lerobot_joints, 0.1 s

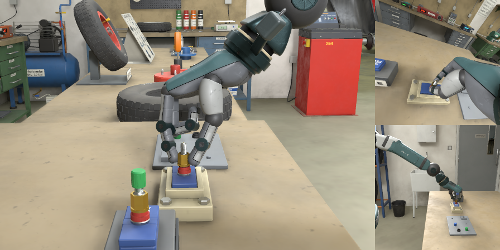R joints 18 14 108 16 31, 620 -148 62, 23 25 -94, 74 -67 0, 4, tips 15 33 124, 16 60 125, 6 45 64. Torso joints 486. Camera 787 335 240, -32 -91 -26, -94 34 -1
{"j1.pos": 17.9, "j2.pos": 14.2, "j3.pos": 108.0, "j4.pos": 16.4, "j5.pos": 31.2, "grip.pos": 4, "thumb_x.pos": 15.2, "thumb_y.pos": 33.1, "thumb_z.pos": 123.9, "index_x.pos": 15.8, "index_y.pos": 59.8, "index_z.pos": 124.6, "middle_x.pos": 6.4, "middle_y.pos": 44.6, "middle_z.pos": 64.0, "t1.pos": 486.3}

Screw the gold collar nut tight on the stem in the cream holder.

{"j1.pos": 17.0, "j2.pos": 16.3, "j3.pos": 102.4, "j4.pos": 23.3, "j5.pos": 12.4, "grip.pos": 6, "thumb_x.pos": 15.3, "thumb_y.pos": 32.5, "thumb_z.pos": 123.8, "index_x.pos": 15.9, "index_y.pos": 61.4, "index_z.pos": 124.6, "middle_x.pos": 6.4, "middle_y.pos": 44.5, "middle_z.pos": 64.3, "t1.pos": 486.3}
